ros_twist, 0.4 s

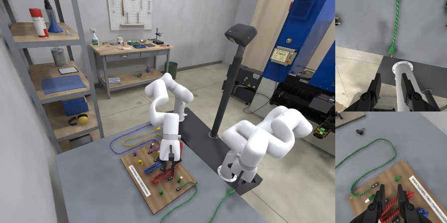R 489 275 162, 27 53 -80, 90 -43 1, 26. L 173 453 144, -19 -8 -98, 39 -92 0, 42. Camera 770 698 858, -41 -72 -56, -89 45 8

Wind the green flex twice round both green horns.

right_twist: {linear: {x: -0.066, y: 0.184, z: -0.004}, angular: {x: 0.13, y: -0.14, z: -0.51}}
right_gripper: {position: 0.026}
left_twist: {linear: {x: 0.000, y: 0.000, z: 0.000}, angular: {x: 0.00, y: 0.00, z: 0.00}}
left_gripper: {position: 0.042}
